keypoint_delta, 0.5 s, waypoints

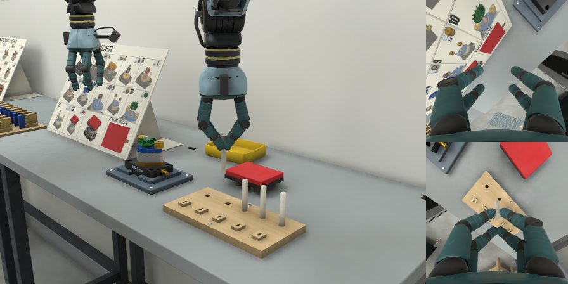R 17 234 780, 1 100 1, 100 -1 2, 4, tips 18 -9 131, 19 12 131, -19 6 130, -19 -5 130. L -315 188 1130, 0 100 0, -13 0 -99, 44, tips 19 30 131, 19 -30 131, -19 -31 131, -19 30 131. Base. Camera 1258, 0 29 96, 100 1 0

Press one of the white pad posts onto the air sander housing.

R480468539505500490492500506t500510496i500485494m500489494r500511494 L500500500501500505500500496t500500500i500499500m500500500r500500500 B500500500
